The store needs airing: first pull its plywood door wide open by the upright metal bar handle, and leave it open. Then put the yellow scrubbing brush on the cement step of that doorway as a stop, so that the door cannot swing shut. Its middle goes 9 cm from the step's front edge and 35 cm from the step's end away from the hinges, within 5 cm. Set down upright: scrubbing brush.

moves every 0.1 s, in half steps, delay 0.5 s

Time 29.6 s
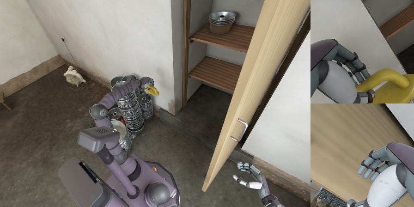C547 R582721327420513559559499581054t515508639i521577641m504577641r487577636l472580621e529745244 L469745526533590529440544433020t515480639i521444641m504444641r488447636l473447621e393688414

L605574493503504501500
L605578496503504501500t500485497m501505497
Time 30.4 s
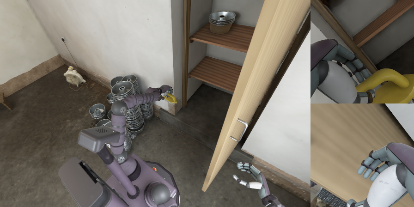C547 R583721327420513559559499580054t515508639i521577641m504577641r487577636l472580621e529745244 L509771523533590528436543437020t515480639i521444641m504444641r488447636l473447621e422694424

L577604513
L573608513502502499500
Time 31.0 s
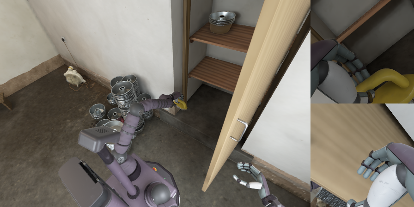C547 R583721327420513559559499580054t515508639i521577641m504577641r487577636l472580621e529745244 L534796524533590528433543440020t515480639i521444641m505444640r488447636l473447621e447709431

L532618530
L525614530
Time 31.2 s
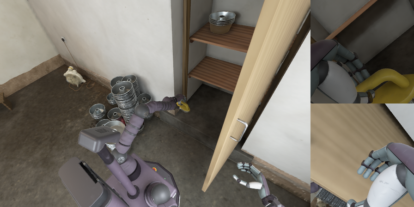C547 R583721327420513559559499580054t515508639i521577641m504577641r487577636l472580621e529745244 L540806525533590528432543440020t515480639i521444641m505444640r488447636l473447621e454717434

L516604530
L506592528
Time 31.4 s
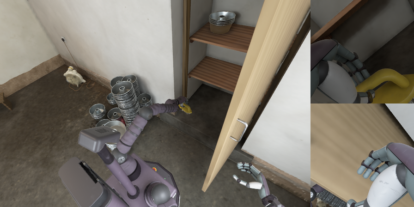C547 R583721327420513559559499580054t515508639i521577641m504577641r487577636l472580621e529745244 L546816527533590528432543441020t515480639i521444641m505444640r488447636l473447621e460726436

L503578526
L499564523
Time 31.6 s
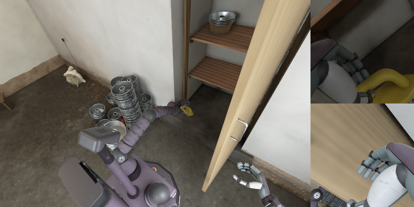C547 R583721327420513559559499580054t515508639i521577641m504577641r487577636l472580621e529745244 L549827530533590528432543441020t515480639i521444641m505444640r488447636l473447621e464737439

L498552517
L496538514
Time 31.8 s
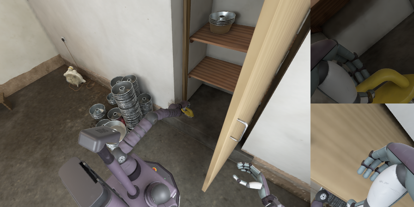C547 R583721327420513559559499580054t515508639i521577641m504577641r487577636l472580621e529745244 L552838532533590528432543441020t515480639i521444641m505444640r488447636l473447621e467748441

L496526509
hold
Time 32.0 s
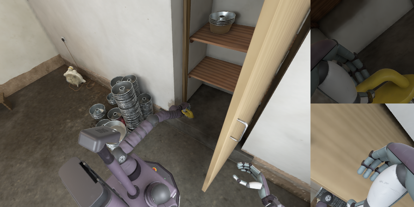C547 R583721327420513559559499580054t515508639i521577641m504577641r487577636l472580621e529745244 L552846535533590528432543441020t515480639i521444641m505444640r488447636l473447621e467758443

hold
L498498501
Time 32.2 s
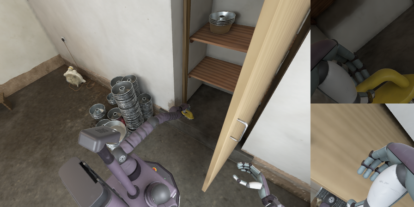C547 R583721327420513559559499580054t515508639i521577641m504577641r487577636l472580621e529745244 L552852537533590528432543441020t515480639i521444641m505444640r488447636l473447621e467766444

hold
hold
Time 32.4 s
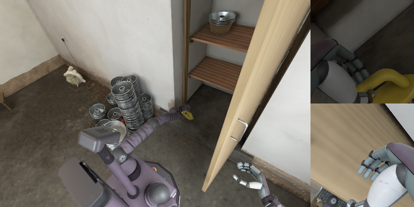C547 R583721327420513559559499581054t515508639i521577641m504577641r487577636l472580621e529745244 L552855538533590528432543441020t515480639i521444641m505444640r488447636l473447621e466772444

L500500500
L499506498
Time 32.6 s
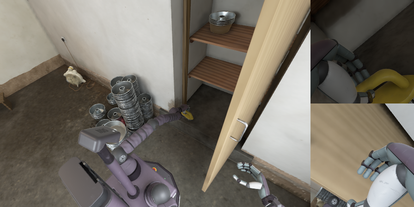C547 R583721327420513559559499581054t515508639i521577641m504577641r487577636l472580621e529745244 L552856538533590528432544441020t515480639i521444641m505444640r488447636l473447621e466775444

L499510498
L497512499
L497514499i500511495r500500501
L497498499
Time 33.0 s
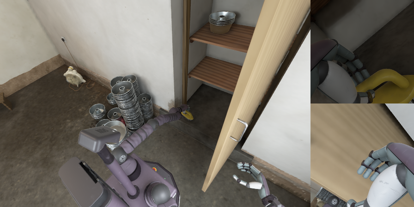C547 R583721327420513559559499581054t515508639i521577641m504577641r487577636l472580621e529745244 L552856538533590528432544441020t515480639i521444641m505444640r488447636l473447621e466775444

hold
hold
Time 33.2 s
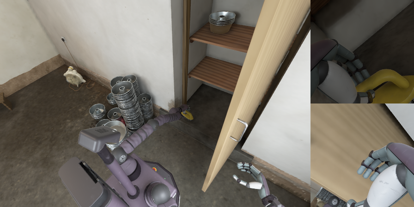C547 R583721327420513559559499581054t515508639i521577641m504577641r487577636l472580621e529745244 L552857538533590528432544441020t515480640i521444641m505444640r488447636l473447621e466775444

hold
hold
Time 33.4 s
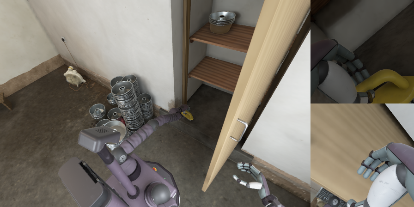C547 R583721327420513559559499581054t515508639i521577641m504577641r487577636l472580621e529745244 L552857539534590529432544442020t515480639i521444641m505444640r488447636l473447621e466776444

hold
Lt500492499i499505498m500502499
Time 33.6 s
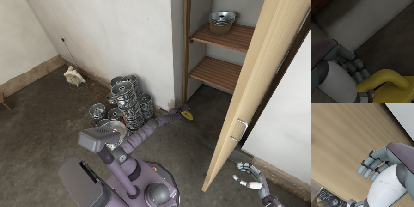C547 R583721327420513559559499581054t515508639i521577641m504577641r487577636l472580621e529745244 L552857539533590529432544441020t515480640i522445641m505444640r488446636l473447621e466777444

Lt501500500i500500501m500501500
Lt500502500i500498500m500498500r500498500l500498500
Lt500504500i500496500m500496500r500495500l500495500
Lt500509500i500487499m500491499r499483501l500488500
Lt500520499i500479499m500482500r500476500l500474500
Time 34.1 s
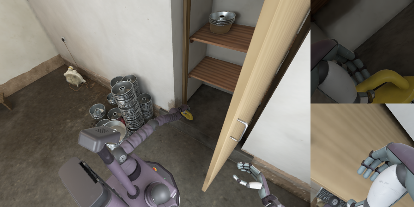C547 R583721327420513559559499581054t515508639i521577641m504577641r487577636l472580621e529745244 L552857538533590528432544441022t515481640i521444641m505444640r488446636l473447621e466776444

Lt500516499i500481499r500483499
Lt500505500m499487501r500489499
Lt500497500l500494499
hold
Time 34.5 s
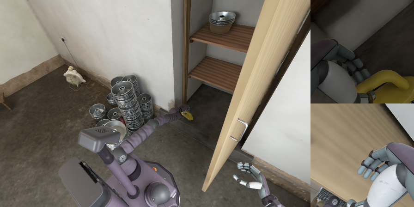C547 R583721327420513559559499581054t515508639i521577641m504577641r487577636l472580621e529745244 L552857538533590528432544441025t515483640i522442641m505442640r488445636l473445621e466776444

Lt500498500
hold
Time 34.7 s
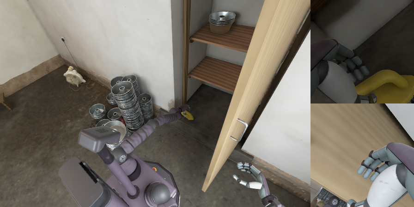C547 R583721327420513559559499581054t515508639i521577641m504577641r487577636l472580621e529745244 L552857538533590528432544441044t515491640i522431641m505434640r487431637l473433621e466776444

Li499501500
hold
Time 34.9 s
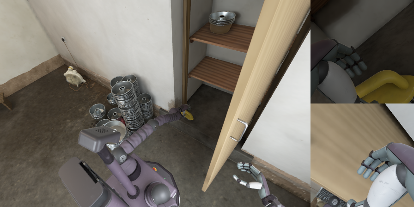C547 R583721327420513559559499581054t515508639i521577641m504577641r487577636l472580621e529745244 L552857538533590528432544441062t515500639i522421640m505424640r487422636l473420621e466776444

L496490497
L492474493
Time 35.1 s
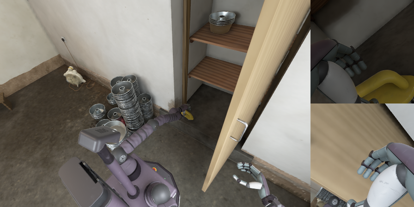C547 R583721327420513559559499581054t515508639i521577641m504577641r487577636l472580621e529745244 L552857538533590528432544441060t515496639i522420640m504421641r487420636l473417620e466776444

L483450486
L474428477
L462412468
L452402462
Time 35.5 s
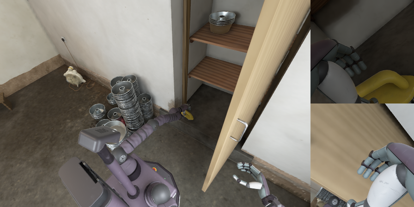C547 R583721327420513559559499581054t515508639i521577641m504577641r487577636l472580621e529745244 L552857538533590528432544441059t515495640i521421640m504421641r487420636l473417620e466776444

L448402458
L447408456
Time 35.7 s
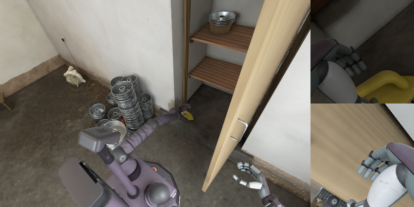C547 R583721327420513559559499581054t515508639i521577641m504577641r487577636l472580621e529745244 L552856538533590528432544441059t515495640i521421640m504421641r487420636l473417620e466773444

L454424461
L463442470
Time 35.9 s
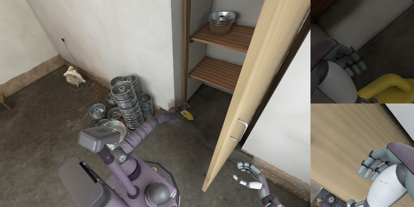C547 R583721327420513559559499581054t515508639i521577641m504577641r487577636l472580621e529745244 L550850536534590528432544441059t515495640i521421640m504421641r487420636l473417620e466764445

L475462479
hold
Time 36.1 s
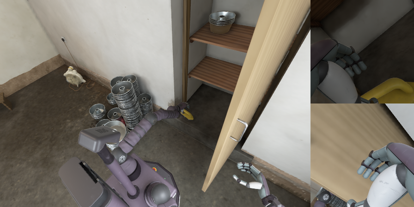C547 R583721327420513559559499581054t515508639i521577641m504577641r487577636l472580621e529745244 L546842533534590529432544441059t515495640i521421640m504421641r487420636l473417620e464751444

hold
hold
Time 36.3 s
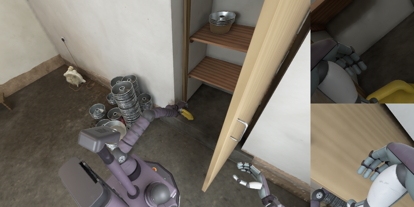C547 R583721327420513559559499581054t515508639i521577641m504577641r487577636l472580621e529745244 L542834529534590529432544441059t515495640i521421640m504421641r487420636l473417620e461739442

hold
hold
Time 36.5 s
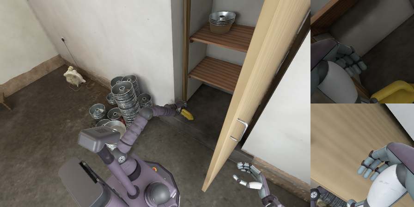C547 R583721327420513559559499581054t515508639i521577641m504577641r487577636l472580621e529745244 L538828526534590529432544441059t515495640i521421640m504421641r487420636l473417620e459732441

hold
L498498501
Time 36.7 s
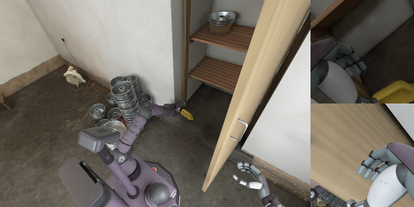C547 R583721327420513559559499581054t515508639i521577641m504577641r487577636l472580621e529745244 L536826525534590528432544441059t515495640i521421640m504421641r487420636l473417620e457729440

L499500503
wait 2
L498498501
hold
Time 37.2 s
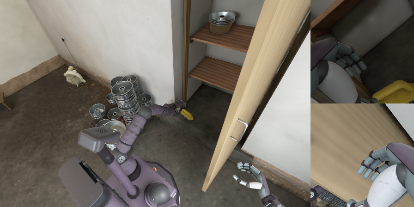C547 R583721327420513559559499581054t515508639i521577641m504577641r487577636l472580621e529745244 L536826525533590528432544441059t515495640i521421640m504421641r487420636l473417620e457729440

hold
hold
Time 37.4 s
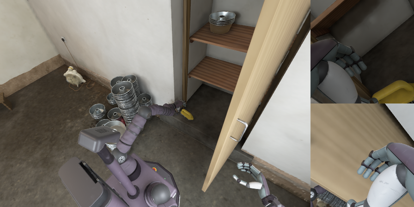C547 R583721327420513559559499581054t515508639i521577641m504577641r487577636l472580621e529745244 L536826525533590528432544441059t515495640i521421640m504421641r487420636l473417620e457729440

hold
hold
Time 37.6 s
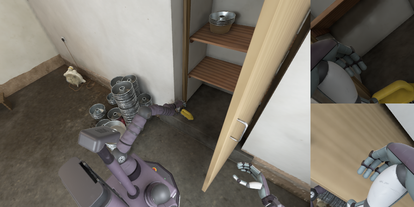C547 R583721327420513559559499581054t515508639i521577641m504577641r487577636l472580621e529745244 L536826526533590528432544441059t515495640i521421640m504421641r487420636l473417620e457729440

hold
hold
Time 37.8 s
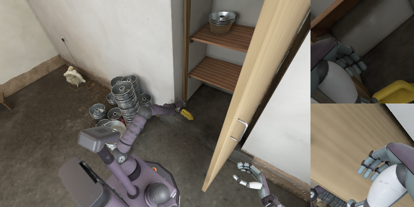C547 R583721327420513559559499581054t515508639i521577641m504577641r487577636l472580621e529745244 L536826526533590528432544441059t515495640i521421640m504421641r487420636l473417620e457729440

hold
hold
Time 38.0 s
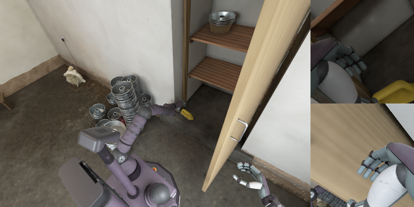C547 R583721327420513559559499581054t515508639i521577641m504577641r487577636l472580621e529745244 L536826526533590528432544441059t515495640i521421640m504421641r487420636l473417620e457729440

hold
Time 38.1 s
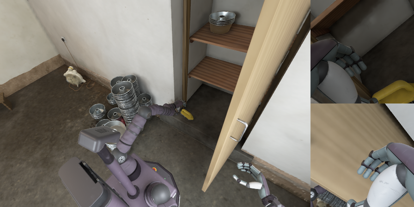C547 R583721327420513559559499581054t515508639i521577641m504577641r487577636l472580621e529745244 L536826526533590528432544441059t515495640i521421640m504421641r487420636l473417620e457729440

hold
hold
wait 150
done
